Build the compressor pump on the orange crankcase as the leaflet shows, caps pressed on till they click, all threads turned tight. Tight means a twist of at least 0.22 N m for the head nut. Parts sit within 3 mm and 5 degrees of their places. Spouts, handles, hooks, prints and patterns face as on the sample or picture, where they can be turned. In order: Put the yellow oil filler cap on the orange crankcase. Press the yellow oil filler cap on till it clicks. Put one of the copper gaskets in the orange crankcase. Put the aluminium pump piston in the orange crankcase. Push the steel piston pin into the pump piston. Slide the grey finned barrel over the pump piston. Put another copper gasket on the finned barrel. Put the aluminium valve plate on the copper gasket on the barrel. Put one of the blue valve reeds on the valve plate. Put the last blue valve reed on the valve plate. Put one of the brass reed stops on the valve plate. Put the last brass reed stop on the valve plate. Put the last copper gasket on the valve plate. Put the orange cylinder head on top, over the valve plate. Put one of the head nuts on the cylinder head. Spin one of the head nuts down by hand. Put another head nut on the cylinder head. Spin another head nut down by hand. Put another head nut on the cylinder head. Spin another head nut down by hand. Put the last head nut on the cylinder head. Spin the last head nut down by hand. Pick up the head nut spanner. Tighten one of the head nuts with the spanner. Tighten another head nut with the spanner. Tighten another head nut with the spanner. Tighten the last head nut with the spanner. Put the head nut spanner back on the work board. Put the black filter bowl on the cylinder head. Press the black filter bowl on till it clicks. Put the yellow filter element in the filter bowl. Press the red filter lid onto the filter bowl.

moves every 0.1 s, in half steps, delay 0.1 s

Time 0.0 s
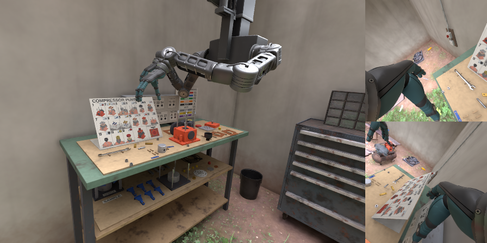C514 R442513578500600501426500433096t515488623i521606624m504606625r487607622e505528638 L463527460500600500573500568096t515512623i521394624m504394625r487393622e564497442

hold
R500496500 L500496500
R500486500e500486500 L500486500e500486500
R500472500e502472500 L500472500e500472500
R500460500e502458500 L500458500e500458500
R500452500e496454500 L500450500e498454500
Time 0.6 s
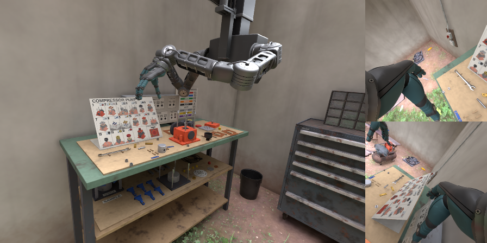C514 R442510578500600501426500433096t515488623i521606624m504606625r487607622e505525638 L463524460500600500573500568096t515512623i521394624m504394625r487393622e564494442

R500446500e492452500 L500446500e498452500
R498448500e492452500 L498448502e498452500
R500452500e496454500 L500454500e498454500
R500456500e500456500 L500456500e500456500
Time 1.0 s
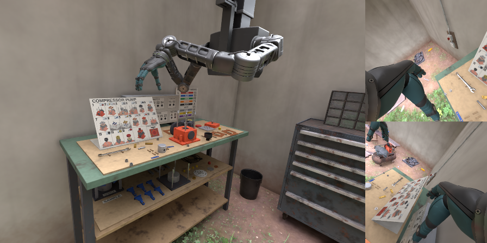C514 R442500578500600501426500433096t515488623i521606624m504606625r487607622e504515638 L463513460500600500573500568096t515512623i521394624m504394625r487393622e564484442

R500456500e500456500 L500458500e500456500
R500458500e500456500 L500456500e500456500
R500460500e504458500 L500460500e500458500
R500458500e502458500 L500458500e502458500
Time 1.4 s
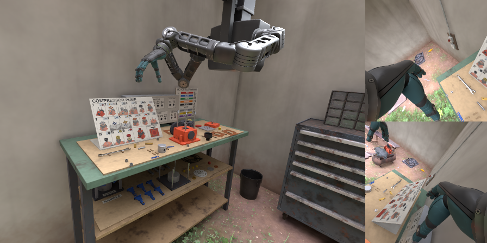C514 R442490578500600501426500433096t515488623i521606624m504606625r487607622e504506638 L463504460500600500573500568096t515512623i521394624m504394625r487393622e564475442

R500458500e500456500 L500458500e500458500
R500458500e500458500 L500458500e500458500
R500458500e502458500 L500458500e500458500
R500460500e504458500 L500462500e502458500
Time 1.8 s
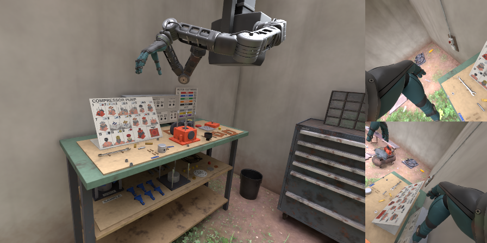C514 R442481578500600501426500433096t515488623i521606624m504606625r487607622e504495638 L463494460500600500573500568096t515512623i521394624m504394625r487393622e564464442

R500468500e512462500 L500470500e502462500
R500484500e510476500 L500484500e502476500
Re506492500
R500500500
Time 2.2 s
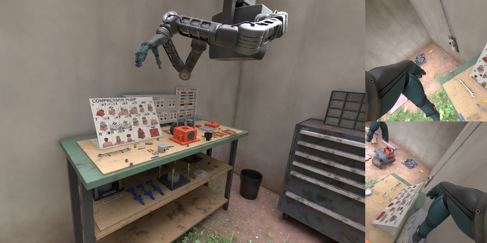C514 R442475578500600501426500433096t515488623i521606624m504606625r487607622e505490638 L463489460500600500573500568096t515512623i521394624m504394625r487393622e564459442

hold
L500496500
hold
R504504498502498498500e502494508 L508500500500502500500
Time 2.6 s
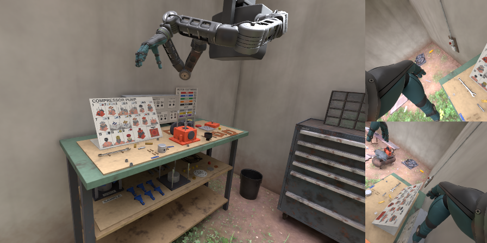C514 R442476578500600501426500433096t515488623i521606624m504606625r487607622e505490638 L463489460500600500573500568096t515512623i521394624m504394625r487393622e564459442

R512512494504496496500e505480526 L520504501500506500500
R524530487510492492500e509476534 L542510501500514500500
R541550479514486488500e507478524 L570516500500522500500
R553564469520480485500 L592520500500530498500
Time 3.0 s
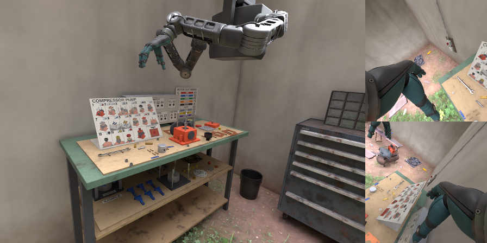C514 R447481576505600507430509429096t515488623i521606624m504606625r487607622e507486643 L471491460499600500579501561096t515512623i521394624m504394625r487393622e572461437

R559572466523476481500 L602522501502534498500
R561574466525476481500 L602524503502534498500
R563578468525478481500 L604524501502534500500
R563578466524478483500 L606524501502534500500
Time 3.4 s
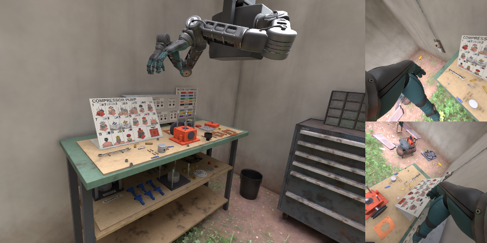C514 R458494570514596523443527422096t515488623i521606624m504606625r487607622e505484646 L489495460500600500590500544096t515512623i521394624m504394625r487393622e588464431

R561578466524476483500 L606522501502534498500
R563576464526476485500e430458498 L604522501502534498500
R565576466528476487500e422460486 L604522501502536500500e622466485
R563578468528478489500e435492462 L604524501502536500500
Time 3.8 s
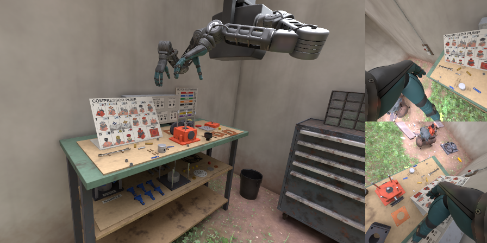C514 R471510564519588544460548421096t515488623i521606624m504606625r487607622e496478646 L510500460500600500598500520096t515512623i521394624m504394625r487393622e612463425

R565580464526478487500e464534437 L606522499500534500500
R561574466526478489500e482550430 L598520499500530500500
R555562469522480491500e482538435 L584518500502528500500
R543548477516484492500e481522451 L564516500502522498500
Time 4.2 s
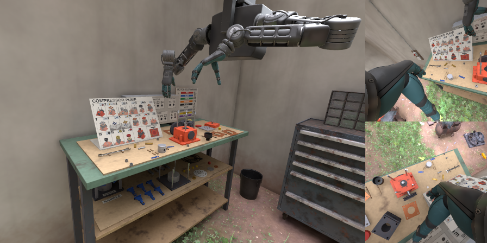C514 R483525557518576563477565428096t515488623i521606624m504606625r487607622e487481636 L531504460499600499600501497096t515512623i521394624m504394625r487393622e637454425

R526532487512490494500e489514470 L542510501502514500500
R514518494 L524504501502508500500
hold
R502502500
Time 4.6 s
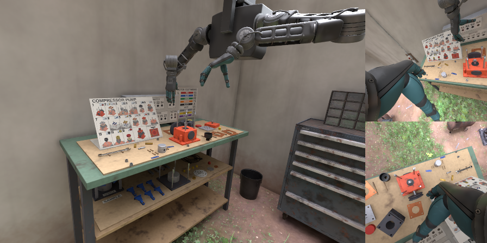C514 R488531555516571569483571432096t515488623i521606624m504606625r487607622e485485628 L539506460500600500599500487096t515512623i521394624m504394625r487393622e648447428

hold
hold
L500500500 B500500498
B500500492
B500500482
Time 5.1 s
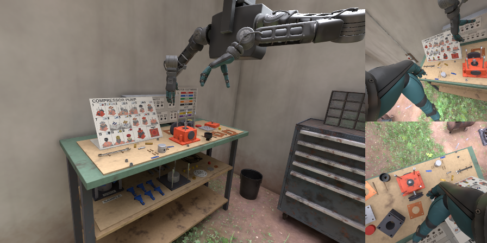C514 R488531555516571569483571431096t515488623i521606624m504606625r487607622e485485628 L539506460500600500599500487096t515512623i521394624m504394625r487393622e648447427

B499500471
B499500462
B499500453
B499500445
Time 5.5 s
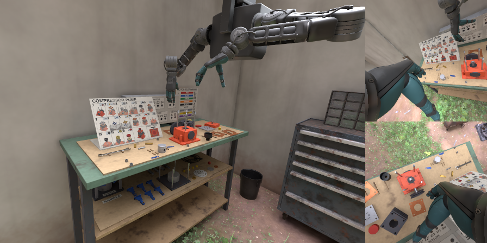C514 R489531562521571567478571433096t515488623i521606624m504606625r487607622e491485635 L532506464500600501598500480096t515512623i521394624m504394625r487393622e639447423

B498500437
B498500431
B498499425
B498499420
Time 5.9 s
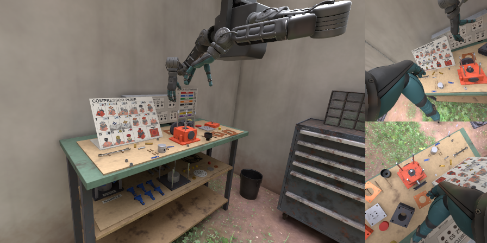C514 R493531580534571562465571438096t515488623i521606624m504606625r487607622e512485653 L517506475500600501592500461096t515512623i521394624m504394625r487393622e609447414

B497499416
B497499415
B498499414
B498499414
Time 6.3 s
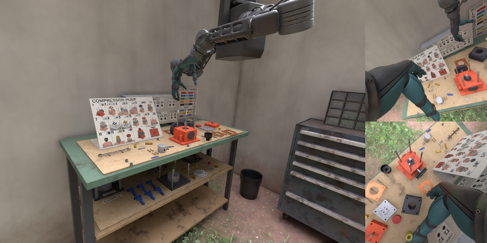C514 R502531598546571553453571447096t515488623i521606624m504606625r487607622e532485665 L503506491500600500582500443096t515512623i521394624m504394625r487393622e584447411

B498499414
B498499417
B499499421
B499499426
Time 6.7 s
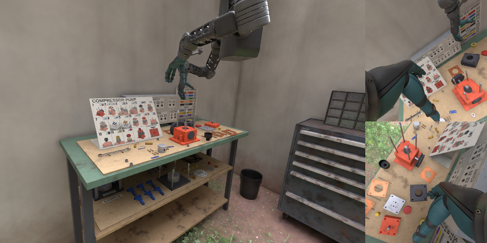C514 R516531616558571541442571460096t515488623i521606624m504606625r487607622e561485674 L491506512500600500566500425096t515512623i521394624m504394625r487393622e551447415

B499499432
B499498438
B499498446
B499499454
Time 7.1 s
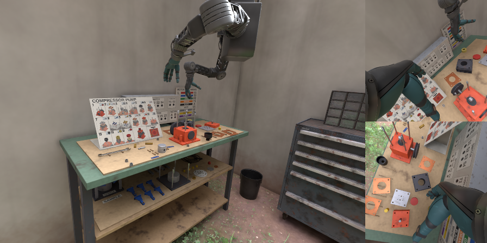C514 R531531630565571527434571473096t515488623i521606624m504606625r487607622e590485676 L484506533500600500548500412096t515512623i521394624m504394625r487393622e520447427

B499500464
B500500473
B500499483
hold
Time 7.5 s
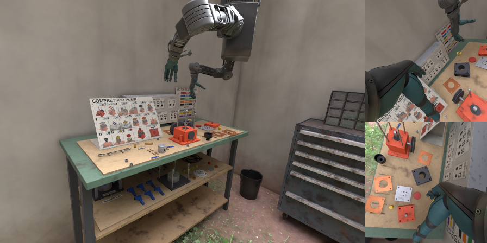C514 R539531634567571521432571480096t515488623i521606624m504606625r487607622e601485675 L483506543500600500539500408096t515512623i521394624m504394625r487393622e509447433

hold
hold
hold
hold
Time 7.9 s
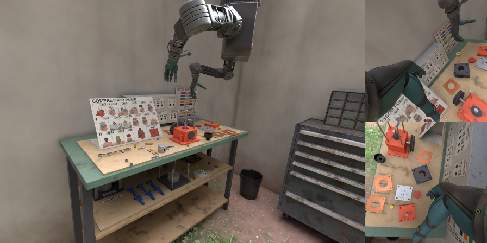C514 R540531635568571521432571480096t515488623i521606624m504606625r487607622e601485675 L483506544500600500539500408096t515512623i521394624m504394625r487393622e509447433

R492490496498498506500t500505501i500495501m500494500r500494500
R480478489496494514500t500512501i500488501m500488500r500488500
R462460483489490526500t500513501i500486501m500488500r500488500
R447446475485486538500t500513500i500489500m500488500r500488500
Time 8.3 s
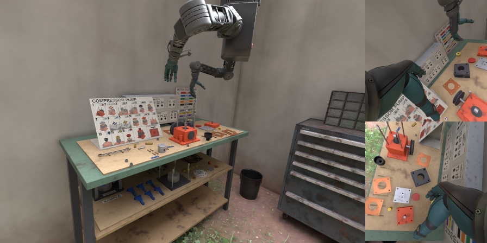C514 R537528634562575521428566477085t515497624i521596626m504598625r488598622e601485675 L483506544500600500539500408096t515512623i521394624m504394625r487393622e509447433

R437436470483484546500m500493500r500494500
R433436468481484548500t500515500i500492500m500495500r500494500
R431440468477482545500t500504500i500496500m500496500r500496500
R431446468475482545500t501518499i500491500m500494500r500496500
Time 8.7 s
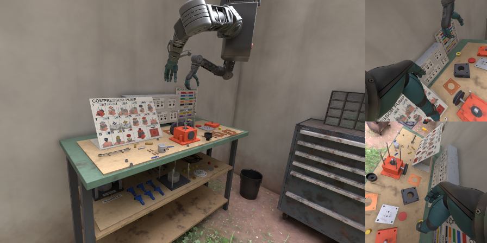C514 R521515627530594514415533459059t515512625i521585626m504588625r488587622e600484676 L483506544500600500539500408096t515512623i521394624m504394625r487393622e509447433

R437454472477484541500t500497500i500500499m500497500
R447462477481486536500i500501500
R460474483485490526500
R476484489490494518500
